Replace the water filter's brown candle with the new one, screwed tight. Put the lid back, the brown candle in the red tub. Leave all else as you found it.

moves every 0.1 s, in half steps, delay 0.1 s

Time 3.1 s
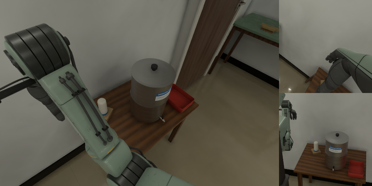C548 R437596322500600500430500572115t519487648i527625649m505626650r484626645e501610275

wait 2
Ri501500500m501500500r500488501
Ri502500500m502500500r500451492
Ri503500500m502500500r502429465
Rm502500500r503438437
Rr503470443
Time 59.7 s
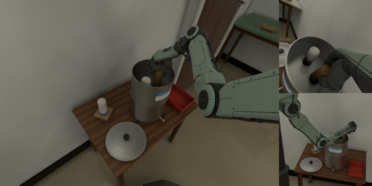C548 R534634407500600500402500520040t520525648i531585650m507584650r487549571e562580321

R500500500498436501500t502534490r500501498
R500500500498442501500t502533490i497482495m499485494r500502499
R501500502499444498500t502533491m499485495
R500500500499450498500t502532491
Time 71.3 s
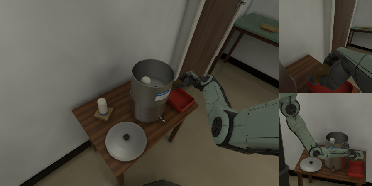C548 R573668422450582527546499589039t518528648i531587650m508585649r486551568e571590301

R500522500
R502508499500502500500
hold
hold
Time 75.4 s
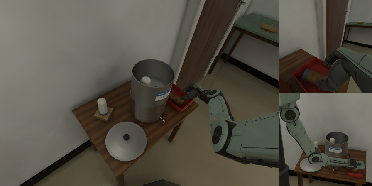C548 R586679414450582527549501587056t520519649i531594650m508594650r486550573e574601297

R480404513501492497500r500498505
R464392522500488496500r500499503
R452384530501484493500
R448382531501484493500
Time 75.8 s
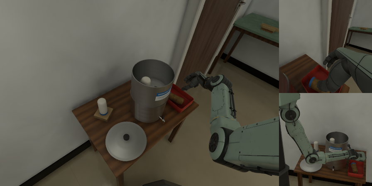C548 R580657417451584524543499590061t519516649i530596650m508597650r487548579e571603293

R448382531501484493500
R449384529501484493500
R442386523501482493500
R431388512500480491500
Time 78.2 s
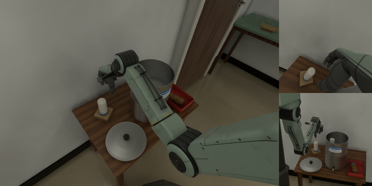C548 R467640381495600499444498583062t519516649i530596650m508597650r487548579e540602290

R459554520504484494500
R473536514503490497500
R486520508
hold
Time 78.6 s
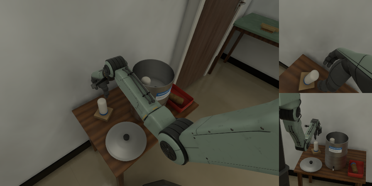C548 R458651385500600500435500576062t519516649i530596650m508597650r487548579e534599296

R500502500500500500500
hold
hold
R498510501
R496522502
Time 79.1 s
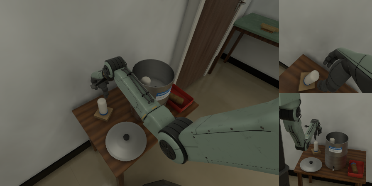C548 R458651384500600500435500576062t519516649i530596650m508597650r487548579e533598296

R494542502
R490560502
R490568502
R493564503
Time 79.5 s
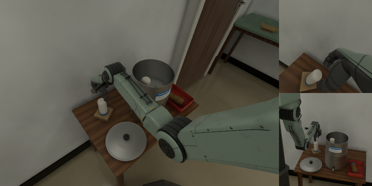C548 R457660385500600500435501576062t519516649i530596650m508597650r487548579e532598297

R498558501
R500550500t500502500i500498500m500498500
R500536500t500506500i500495500m500495500
R500524500t500509500i500492500m500491500
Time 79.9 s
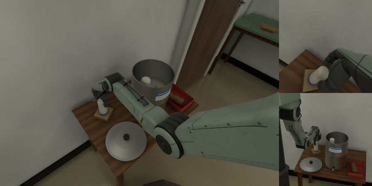C548 R456673385500600500435501576061t519516649i530596650m508597650r487548579e531596299

Rt500511500i500490500m500489500
R502504499t500511500i500489500m500489500
Rt500503499i500498499m500498499
Rt501517496i499493498m499493497r500500498
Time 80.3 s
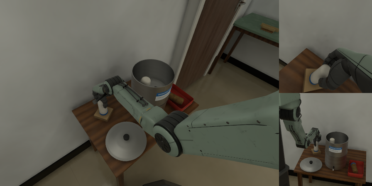C548 R456676385500600500435500576043t520524649i531587650m508587650r487548579e530596300

Rt503532490i498486496m499487494r500500496
Rt503537488i498482496m499483494
R500498500r500500496
R498488501t503536488i498479495m500481494r500500497e500488500
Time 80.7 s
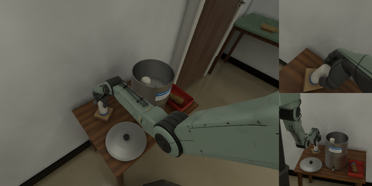C548 R456676385500600500435500576040t520527648i530587650m508586649r487548576e530596300

R498472501r500500497e498472501
R498458501r500501497e500460500
R500456500e500458500
R502466499t503537488r500501497e500466500
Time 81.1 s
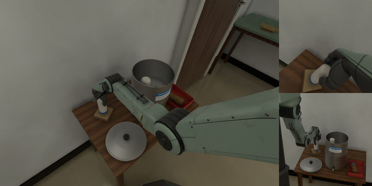C548 R456671385500600500435500576040t520527648i531586650m508586650r487549572e530591300

R500484500
Rr500501497
hold
hold
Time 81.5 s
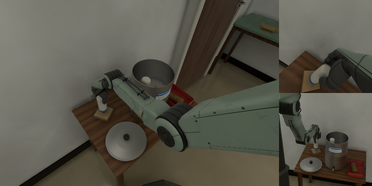C548 R456667385500600500435500576040t520527648i531586650m508586650r487550569e530587300

Rr499501499
R502496499
R504488500
R507478501
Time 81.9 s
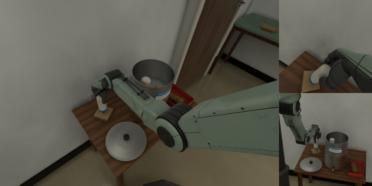C548 R456666385500600500435500576040t520527648i531586650m508586650r486551568e531587299

R514458503500498500500
R521436504
R528416505500498500500
R534402507500496500500
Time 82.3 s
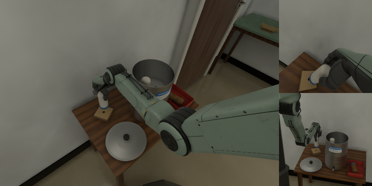C548 R459658386500600500435500576040t520527648i531586650m508586650r486551568e533589297

R535394506500496500500
R535392506500496500500
R536392508497496499500
R536392508497496499500
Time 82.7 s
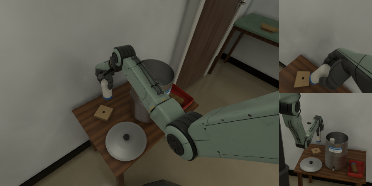C548 R466636387499600501433499574040t520527648i531586650m508586650r486551567e537590296

R534390509499496498500
R536392508499496498500
R542394510497496499500
R549400512498494501500
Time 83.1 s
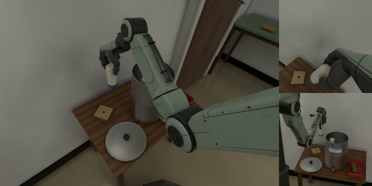C548 R474613389500600501431499572040t520527648i531586650m508586650r486551567e538589301

R567414519500490500500
R585432524499486498500
R598460530497482499500
R605482535497480499500
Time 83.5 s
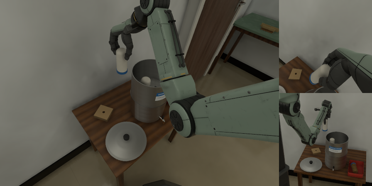C548 R488594392500600501426499567040t520527648i531586650m508586650r486551567e541585309

R609496536500478500500
R608498534500478500500
R608500534499480498500
R604502534499480498500
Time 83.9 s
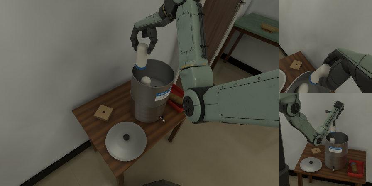C548 R512592400499600500416499554040t520527648i531586650m508586650r486551567e551583317

R593516529500474500500
R578532525500468500500
R546546515499464498500
R516554506499464498500
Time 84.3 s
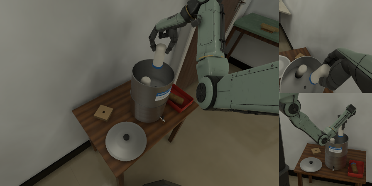C548 R532596407499600500407499536040t520527648i531586650m508586650r486551567e561578324

R502546499501472497500
R499530498502482499500
R499512498
R500502500500498500500
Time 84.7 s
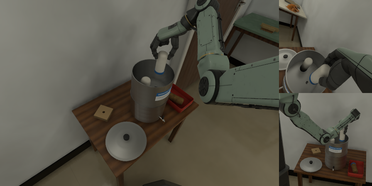C548 R534606407500600500401500515040t519527648i531586650m508586650r486551567e562576326

hold
hold
R499508498500490500500
R500520500500478500500
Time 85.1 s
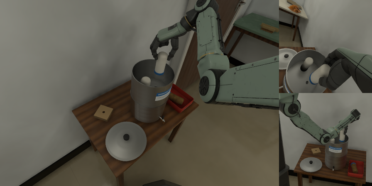C548 R534607407500600500401500514040t520527648i531586650m508586650r486551567e562576327

R501536502499464498500
R501546502499454498500
R500550500499448498500
R500550500500448500500
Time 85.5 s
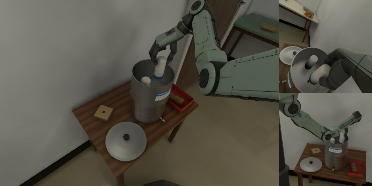C548 R534615407501600500401501488040t519527648i531586650m508586650r486551567e562571332

R498544501500454500500
R500540500500458500500
R500536500502462499500
R500530500502472499500
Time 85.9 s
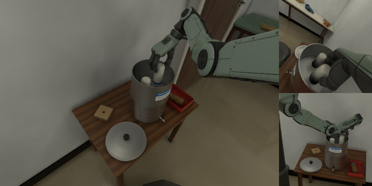C548 R534625408501600499411500454040t519527648i531586650m508586650r486551567e559561341

R499526498500484500500
R500522500
R500518500500498500500
R500514500
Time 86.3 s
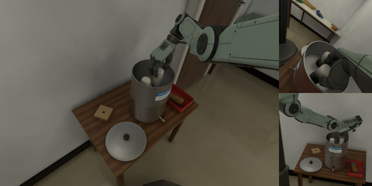C548 R534632407501600500419500441040t519527648i531586650m508586650r486551567e558554347

R500510500
R500506500
hold
hold
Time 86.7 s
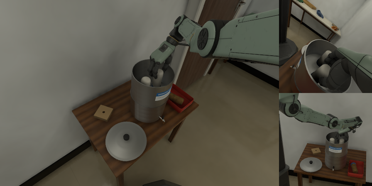C548 R534634408501600500419500441040t519527648i531586650m508586650r486551567e558551348

R502504499500516500500
R502504499501532502500
R501502497501542502500
R501502497500548500500
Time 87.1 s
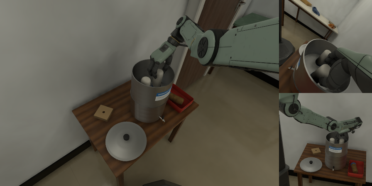C548 R534634408500600500411500454040t519527648i531586650m508586650r486551567e560562341

R502502499500552500500
R502502499500556500500t505536488m500482494
R502500499500562500500
R502500499500570500500
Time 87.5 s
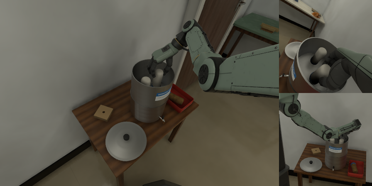C548 R534634408500600500401500486040t519527648i531586650m508586650r486551567e562572331

R501500497501576502500
R501500497503578501500
R499498498502576499500
R500498500500574500500
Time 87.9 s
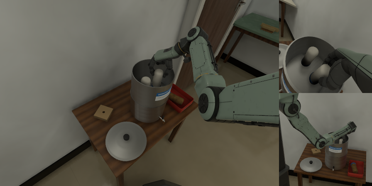C548 R534634407500600500409500541040t520527648i531586650m509586650r486551567e562585314

R500498500500572500500
R500498500502566499500
R500498500502556499500
R500498500500536500500t502519496i498490498m500491498
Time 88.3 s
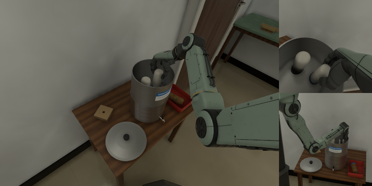C548 R534634407500600500443500582040t520527648i531586650m509586650r486551567e559591301

Rt499500500i500499500m500499500
R500498500500500500500t500499500i500501500m500501500
R500498500500496500500
R502500499500486500500t500500499i500501500m500501500
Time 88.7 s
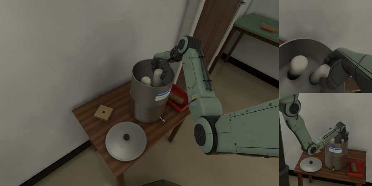C548 R534634407500600500456500590043t520524649i531587650m509587650r486551567e558592298

R500500500500470500500i500501500m500501500
R500500500500452500500t500496500i500505500m500505500r500500501
R500500500500438500500t499493500i499508499m500508499r500498505
R501500502500430500500i499505500m500506500r501499506
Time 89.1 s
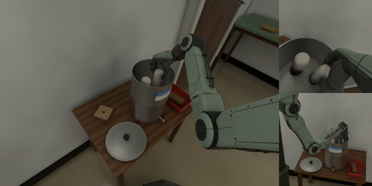C548 R534634407500600500438500578047t520523648i531589650m509589650r486551568e559591302

R500500500500426500500t500497500i500501500m500502500r501499506
R500500500498422501500m499499500r500499507
R500500500498420501500t500501500r500499506
R500498500498422501500i500499500
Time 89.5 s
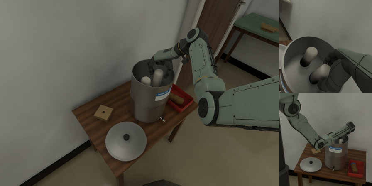C548 R534634407500600500403500526057t520518648i531594650m508594650r486549576e562580321

R500498500498428501500m500499500
R500498500500436500500
R500500500500440500500r500499501
R500500500500446500500t500503500i500497500m500498500
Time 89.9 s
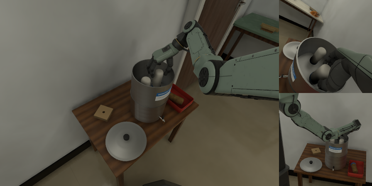C548 R534634407500600501404500473055t520518648i531593650m508593650r487549579e561566337

R500498500499452498500t500506500i500493500m500494500
R500498500499462498500t500509500i500490500m500491500
R500498500500480500500t500510500i500495500m500494500
R502500499500492500500t500503500i499500500m500501500
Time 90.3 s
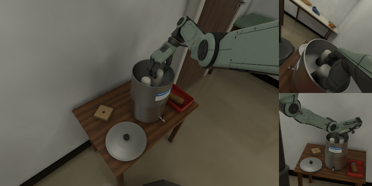C548 R534634407500600500416500445045t520524648i531588650m508588650r487548580e559556345

R502500499500496500500t500508499i499494499m500495499r500500499
R500500500500504500500t502522495i498485497m500487496r500500497
R500500500500520500500t503535488i498478494m500480493r500500496
R502500499500538500500t504536488
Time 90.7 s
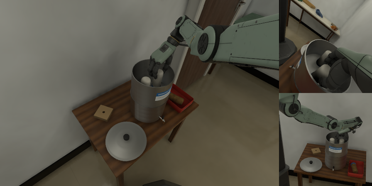C548 R534634407500600500418500443042t519526648i531587650m508587650r487548579e558555346

R502500499500550500500t504537488i498478494m499480493r500500496
R502498499500556500500
R500500500500558500500r500500497
R500500500500564500500r500501497
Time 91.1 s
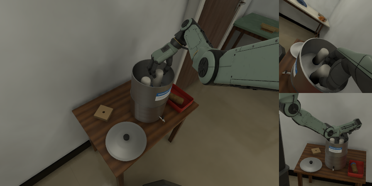C548 R534634407500600500403500474040t519527648i532586650m508586650r487548574e561568335

R502500499500572500500
R502500499501578502500t505537488r500501497
R503500501501580502500
R503500501500578500500t505536489i497480495m499481494r500501497
